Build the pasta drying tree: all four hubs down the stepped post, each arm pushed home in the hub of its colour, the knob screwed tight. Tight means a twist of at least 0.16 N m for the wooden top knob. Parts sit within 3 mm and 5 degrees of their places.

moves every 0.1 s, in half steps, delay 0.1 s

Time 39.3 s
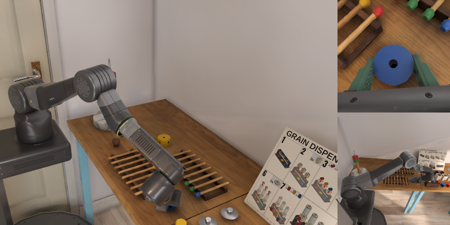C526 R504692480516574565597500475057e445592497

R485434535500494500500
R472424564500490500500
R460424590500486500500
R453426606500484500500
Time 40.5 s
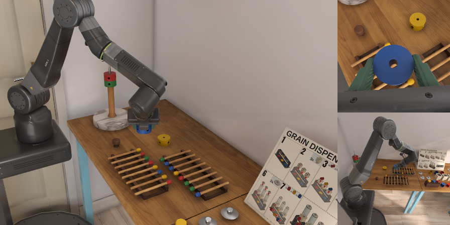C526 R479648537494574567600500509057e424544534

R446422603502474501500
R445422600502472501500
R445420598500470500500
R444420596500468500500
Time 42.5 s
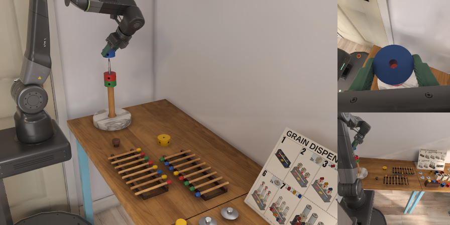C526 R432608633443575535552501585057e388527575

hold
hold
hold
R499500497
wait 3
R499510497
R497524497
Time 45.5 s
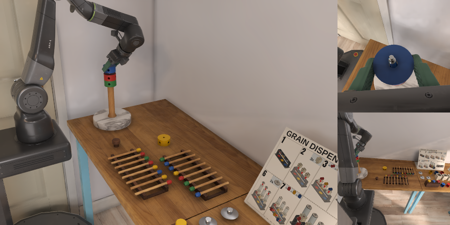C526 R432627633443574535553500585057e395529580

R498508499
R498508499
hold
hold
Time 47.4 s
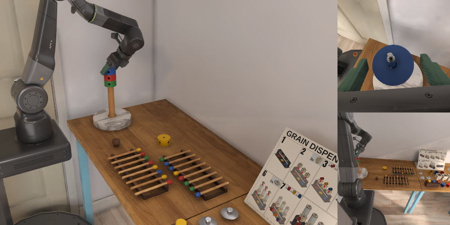C526 R432630633443574535553500585082e397530581

R514478489
R526466481
R537462475
R550486467500502500500
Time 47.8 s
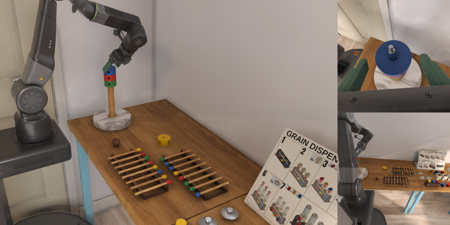C526 R436624630443574535553500585082e397530580

R560520459498504499500
R573546449498504499500
R585558442499504497500
R591564438
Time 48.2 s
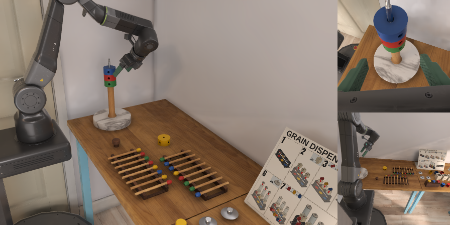C526 R450630621444575536555501584082e406533579

R589566439501502498500
R589570439499504497500
R587570438
R587570438
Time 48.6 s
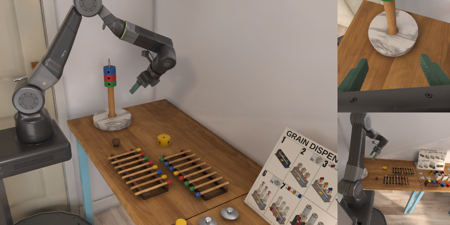C526 R471644607446575537557500582082e425543578

R584572439
R582574438500498500500
R580576439500494500500
R576578437500492500500
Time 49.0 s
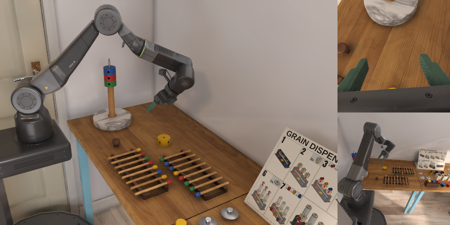C526 R489660594445575537556500583082e444558574

R569576439502490501500
R560566444502490501500
R549554454500492500500
R534536469
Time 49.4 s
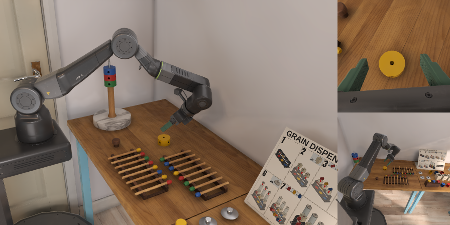C526 R504676581441574533550500587082e459579569

R519520482
R509508491
hold
hold
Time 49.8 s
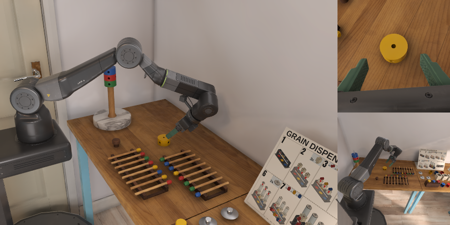C526 R509680577441574533549500587082e464587567

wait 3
R495498502
hold
R497496503
hold
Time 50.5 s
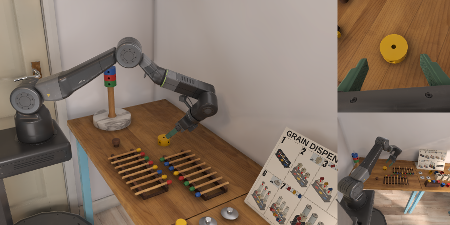C526 R508680577441574533549500587082e463587567

R497498501
R497500501
R492506503
R486516507500498500500
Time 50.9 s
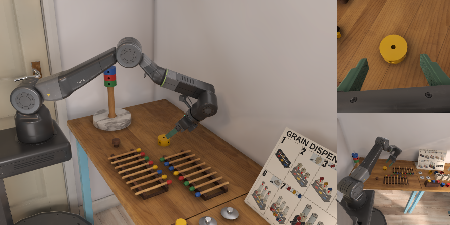C526 R508680577441574533549500587082e463587567

R474530515
R465544519
R461546520501500498500
R463540519
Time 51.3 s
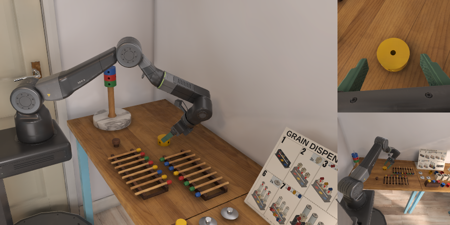C526 R502688580441574532548500588082e463587569

R474528515
R485516509
R492506503
R495500502
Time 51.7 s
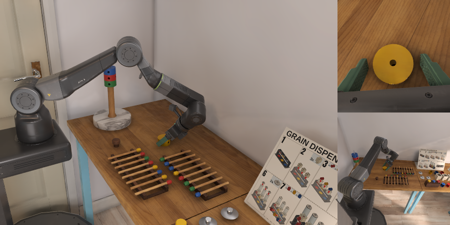C526 R498694583441574532548500588082e463587571

hold
hold
R498498499500500500464
hold
hold
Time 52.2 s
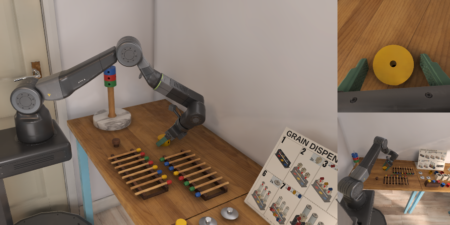C526 R498694583441574532548500588082e463587571

hold
hold
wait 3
R497486501
R497470501
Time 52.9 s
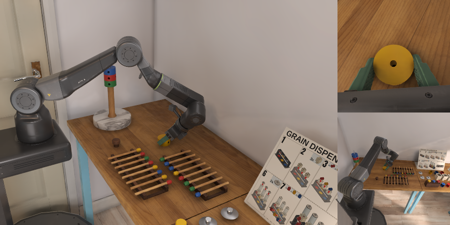C526 R498694583441574532548500588057e463587571

R494444504
R488420508500502500500
R471400520500506500500
R457390533500512500500
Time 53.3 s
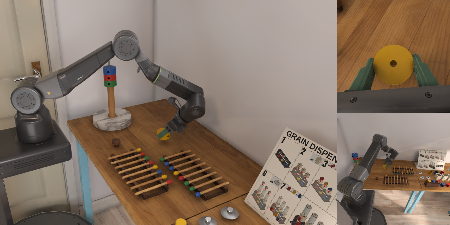C526 R497683584442574533549500587057e459579571

R448386543500518500500
R447388544501522503500
R451388542501528503500
R455386541500532500500
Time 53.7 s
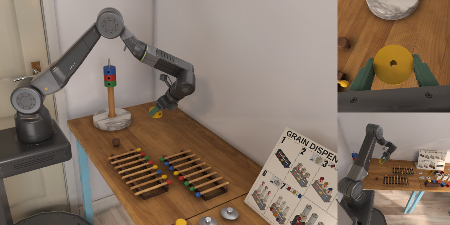C526 R487659592446574540559500581057e444558571

R458382540500534500500
R458384540502536501500
R454390543502536501500
R447394546502536501500
